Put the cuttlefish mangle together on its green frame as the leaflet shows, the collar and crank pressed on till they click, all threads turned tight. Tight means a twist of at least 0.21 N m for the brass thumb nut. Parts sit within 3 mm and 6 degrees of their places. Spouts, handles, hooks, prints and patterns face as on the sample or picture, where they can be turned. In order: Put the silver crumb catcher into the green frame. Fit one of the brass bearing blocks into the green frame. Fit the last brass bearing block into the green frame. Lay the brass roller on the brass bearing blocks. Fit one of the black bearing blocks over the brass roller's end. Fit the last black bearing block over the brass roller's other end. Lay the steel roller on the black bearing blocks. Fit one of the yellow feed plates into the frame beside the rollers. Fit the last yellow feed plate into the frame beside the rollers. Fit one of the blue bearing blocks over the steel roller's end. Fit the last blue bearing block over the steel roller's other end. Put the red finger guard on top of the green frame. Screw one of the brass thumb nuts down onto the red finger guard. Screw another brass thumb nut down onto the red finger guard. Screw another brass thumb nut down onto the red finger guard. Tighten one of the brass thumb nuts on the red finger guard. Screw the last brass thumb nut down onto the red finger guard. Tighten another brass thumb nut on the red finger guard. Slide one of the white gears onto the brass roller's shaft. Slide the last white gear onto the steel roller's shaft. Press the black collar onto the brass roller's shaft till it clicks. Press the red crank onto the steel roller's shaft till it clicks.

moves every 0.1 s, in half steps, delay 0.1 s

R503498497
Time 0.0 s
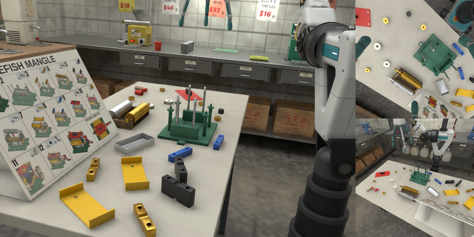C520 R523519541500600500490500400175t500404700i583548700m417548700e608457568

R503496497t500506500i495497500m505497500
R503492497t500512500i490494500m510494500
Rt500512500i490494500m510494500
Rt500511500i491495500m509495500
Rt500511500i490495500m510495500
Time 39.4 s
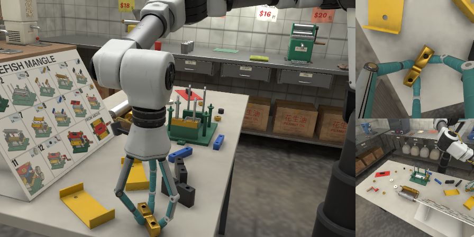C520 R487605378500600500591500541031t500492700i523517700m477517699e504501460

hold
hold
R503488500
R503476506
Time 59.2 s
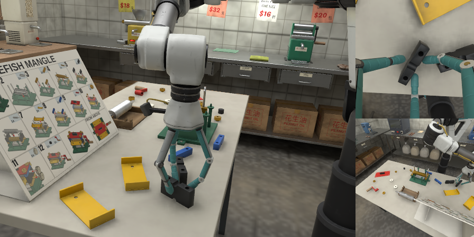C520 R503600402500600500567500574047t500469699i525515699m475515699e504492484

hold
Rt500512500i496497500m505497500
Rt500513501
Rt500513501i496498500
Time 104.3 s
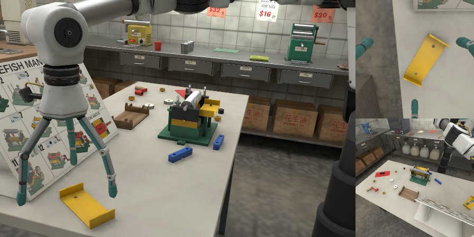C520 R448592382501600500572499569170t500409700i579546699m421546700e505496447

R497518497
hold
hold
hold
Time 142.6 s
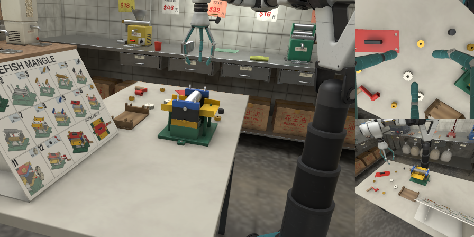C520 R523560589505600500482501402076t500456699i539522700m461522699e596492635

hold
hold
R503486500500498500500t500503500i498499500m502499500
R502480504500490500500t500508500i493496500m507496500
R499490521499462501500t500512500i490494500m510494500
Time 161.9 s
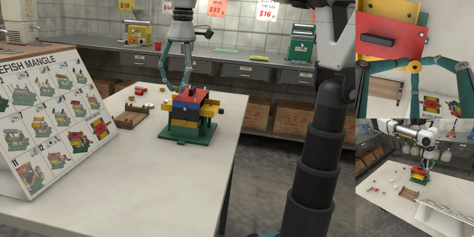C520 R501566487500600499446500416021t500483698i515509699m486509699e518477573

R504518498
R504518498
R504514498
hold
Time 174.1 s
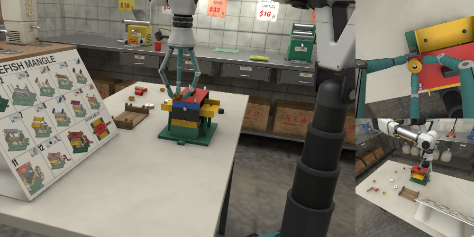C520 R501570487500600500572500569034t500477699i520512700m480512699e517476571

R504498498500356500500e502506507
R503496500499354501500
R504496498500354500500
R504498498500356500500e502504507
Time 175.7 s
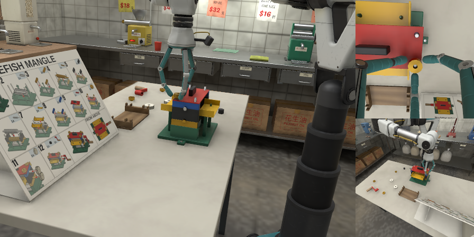C520 R502570487500600500434500425034t500477699i520512700m480512699e517479572

hold
R503498500500504500500t500501501i497498500m502499501
R503498500500508500500t500504501i495497500m504498501
R503498500500512500500t500504500m504497500
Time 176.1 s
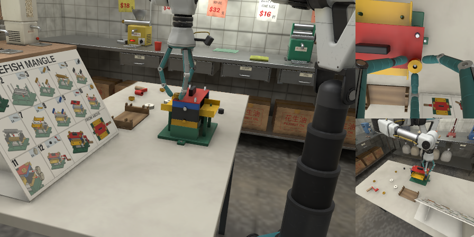C520 R502570487500600500433500426029t500479700i518511700m482511700e517479572

R503498497500516500500t500506500i496497500m505497500
R503498497500532500500t500505498i494496497m507496497
R503498497500554500500t500510496i485492494m515491494
R504498498501590501500t500514494i481490492m518489492
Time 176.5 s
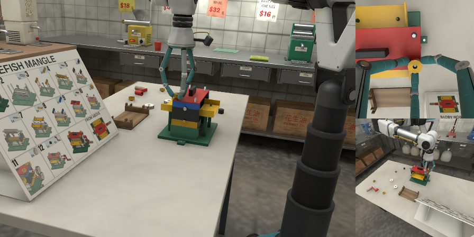C520 R502570487501600500420500440023t500482699i516509699m484510699e517479572

R504498498501618501500i482491493e502494504
R504496498501636501500t500512496
R503496497500642500500m517489493
R503496497500644500500i482491493
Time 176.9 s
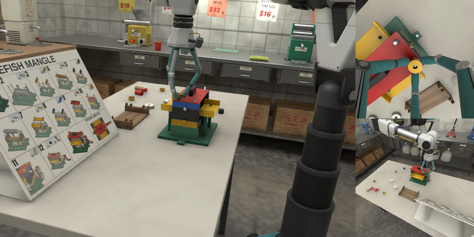C520 R502570487500600500401500513022t500483698i516509699m485510699e517478572

R501496499499644501500e502498504
R501496499500644500500
R501496499500644500500
R501498499500644500500e501492501
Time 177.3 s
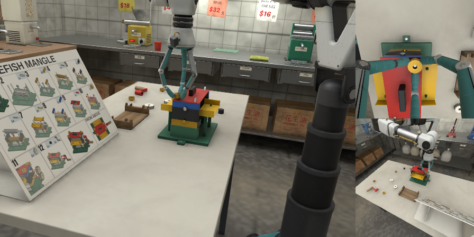C520 R502570487501600500448500585022t500483698i516508699m485509699e517478572

R503496500501644501500
R504496498501644501500
R503496497500646500500
R503496500500646500500
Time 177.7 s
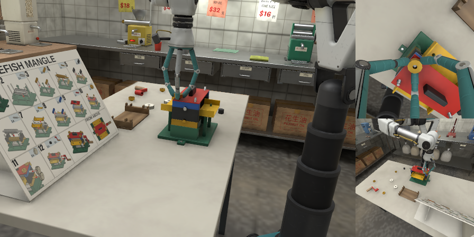C520 R501570487500600500534500594022t500483698i516508699m485509699e517477571

R503496500500644500500e502498504
R503496500500644500500
R503496500500644500500
R503496500500644500500e501492499
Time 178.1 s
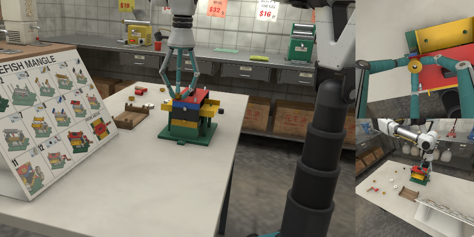C520 R501570487500600500595500532022t500483698i515508699m485509699e517476572

R504496498501644501500i482492494m517489493
R504496498501644501500
R503496500500644500500
R503496500500644500500e502496504
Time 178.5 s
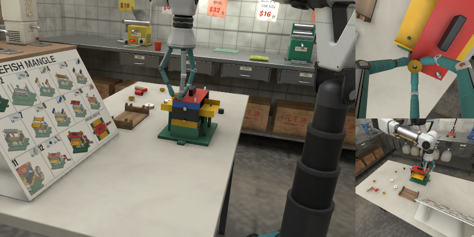C520 R501570487500600500585500447022t500483698i515509699m484509699e517475571

R503496500500644500500
R503496497500644500500
R504498498500636500500e501494501
R503496500500596500500
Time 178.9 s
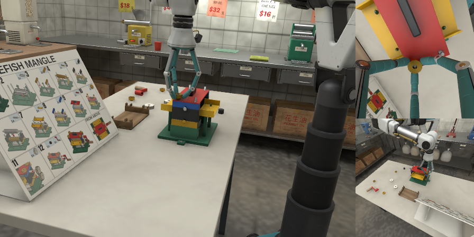C520 R502570487500600500513500401022t500483698i515509699m484509699e517474571

hold
hold
hold
hold
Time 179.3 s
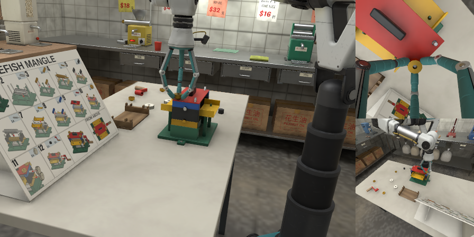C520 R502570487500600500492500400022t500483698i515509699m484509699e517473571

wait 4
R503494500500496500500t500506498i491495497m509494497
R503494500500486500500t500501500i500500501m500500501
R503496500500468500500t500499500i501500500m499500500
R501496499500446500500t500498500i501500500m499501500
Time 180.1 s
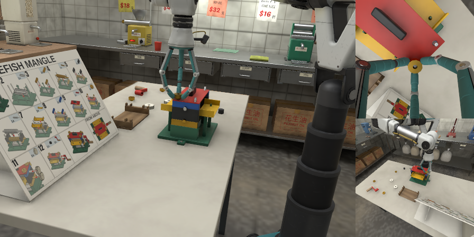C520 R502570487500600500497500400025t500482698i516510700m483509700e517473571

R503498497500414500500t500498500i502500499m499501499
R503498497500386500500t500498500m499501499
R503498500500368500500e502504507
R503498500500362500500t500499500i501501500m498501500
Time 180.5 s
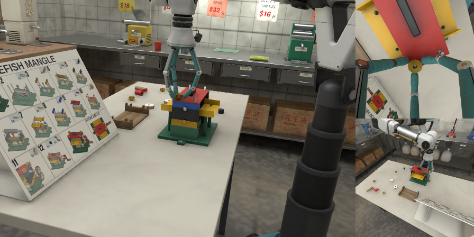C520 R501570487501600500550500414029t500480698i518511699m482510699e517475571

R501498499501360501500t500498500i501501500
R503498497500360503500t500498501
R503498497499360501500t500498501i501500500m499501500e502506507
R504498498500360500500
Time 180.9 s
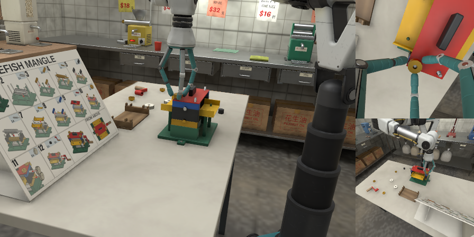C520 R501570487500600500598500482032t500478699i519511699m480511699e517476572

R504498498500360500500
R503498497500360500500
R503498497500360500500e502504507
R503498500500360500500
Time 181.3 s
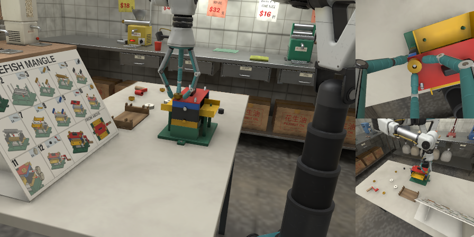C520 R501570487500600500577500564033t500477699i520511699m480512699e517477572

R504496498500360500500
R504496498500360500500
R503498497499360501500e502502504
R501498499499360501500
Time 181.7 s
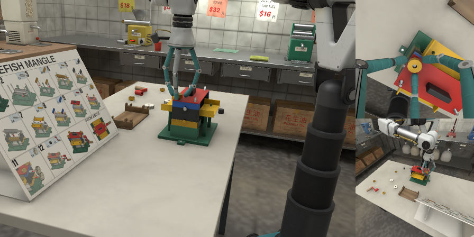C520 R502570487500600500501500600033t500477699i520511699m480512699e517477572

R504498498500360500500
R504498498500360500500
R503498500500360500500e502506507
R503496500500360500500
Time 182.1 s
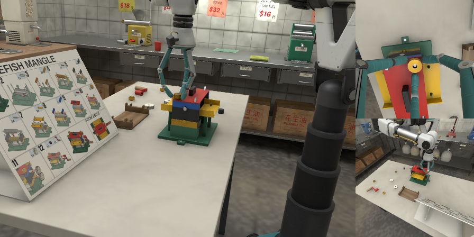C520 R502570487500600500424500565033t500477699i520511699m480512699e517478572

R503498500500360500500
R504498498500360500500
R501498499500360500500e502500504
R501496499500368500500
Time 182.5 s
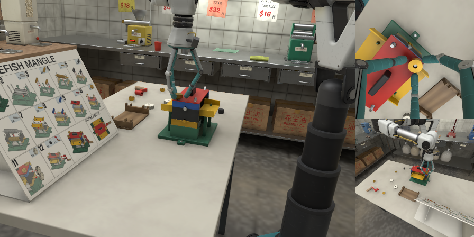C520 R502570487500600500401500485033t500477699i520511699m480512699e517479572

R501498499500408500500
R504498498500454500500
hold
hold
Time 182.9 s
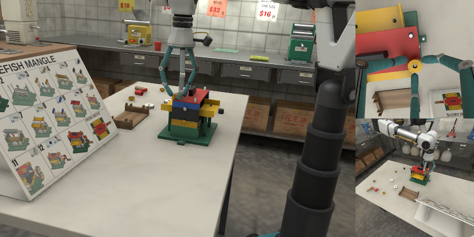C520 R502570487500600500421500438033t500477699i520511699m480512699e517479572

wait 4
R503500497
hold
hold
hold
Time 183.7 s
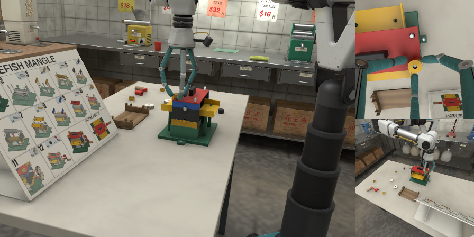C520 R502570487500600500422500438033t500477699i520511699m480512699e517479572

R503498500500502500500t500503500i498499500m502499500
R503498500500506500500t500505500i496498500m504498500
R503498500500512500500t500505500
R501496499500518500500t500505500i497498500m504498500
R501496499501534501500t500501500i501500500m504498500
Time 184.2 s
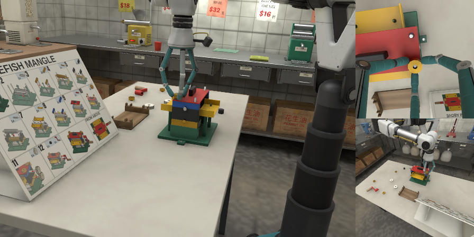C520 R502570487501600500419500442026t500482700i517510699m483510699e517479572

R503498497501554501500t500503499i496498499m504498499
R503498497500586500500t500511496i485493495m512492495
R503498497500614500500t500516494i480490492m515489493e502496504
R503496497499632501500t500515495i482491493
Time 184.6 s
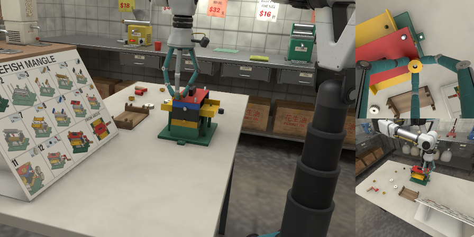C520 R502570487501600500403501477022t500483699i516509699m485510699e517479572

R503496497501638501500
R503496497500638500500t500515495i481490493m516489493
R501496499500638500500t500514496i483490494m515489494e502496504
R501496499500640500500
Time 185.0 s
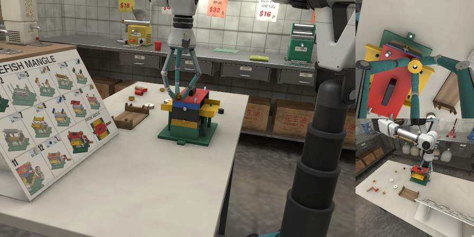C520 R502570487500600500418500557022t500483699i515509699m485509699e517478572

R501496499501640501500
R503498497501640501500
R501498499500638500500e501496501
R503496500500640500500
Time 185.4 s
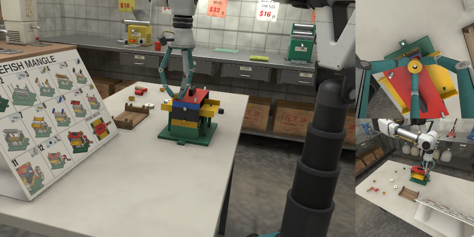C520 R502570487500600500491500600022t500483699i515509699m485509699e517478571

R503496500500640500500
R503498500501640501500
R503498500501638501500e502496504
R503496500500638500500
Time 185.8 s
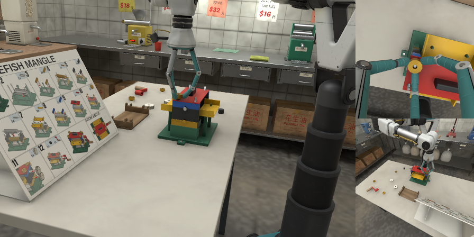C520 R501570487500600500570500572022t500483699i515509699m485509699e517477571

R503496500500640500500
R503498500500640500500e502494504
R503498500500640500500
R503496500500638500500
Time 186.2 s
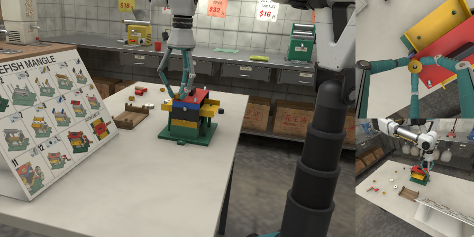C520 R501571487500600500600500494022t500483699i515509699m485509699e517475571

R503498500500640500500
R503498500500640500500e501492501
R504498498500640500500
R504496498501638499500
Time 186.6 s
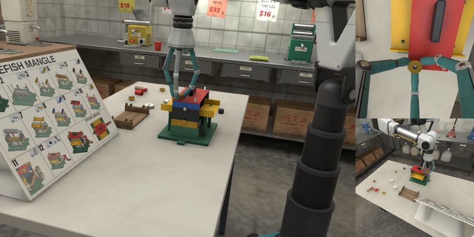C520 R501571487500600500560500420022t500484699i515509699m485509699e517474571

R504498498500630500500
R501498499500592500500
hold
R501496499500514500500
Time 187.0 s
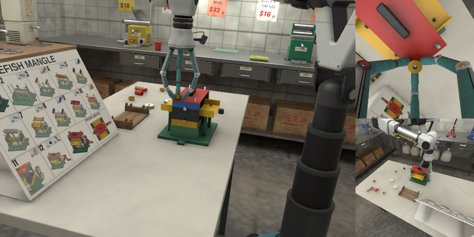C520 R501571487500600500495500400022t500483699i515509699m485509699e517474571

Ri484489493
hold
Rt500510496i487492495m512492495
R504498498500494500500t500504499i495497499m504497499
R504498498500486500500t500499500i500501500m499500500
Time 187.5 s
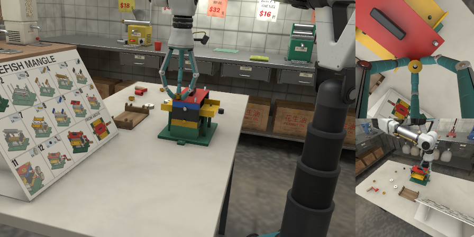C520 R501571487500600500492500400022t500483699i516509699m485509699e517474571

R504498498500468500500t500499500i501501500m499501500
R501498499500446500500t500499500i502501500m499501500
R501498499500414500500t500498500i502501500m499501500e502498504
R501498499500388500500t500497500i503501500m498502500
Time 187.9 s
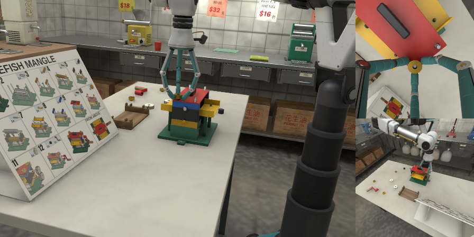C520 R501571487500600500516500401027t500481699i518511699m483510699e517475571

R503498497500372500500
R504500498500368500500t500498500
R504498498500366500500m499500500
R501498499499366501500t500499500e502502504
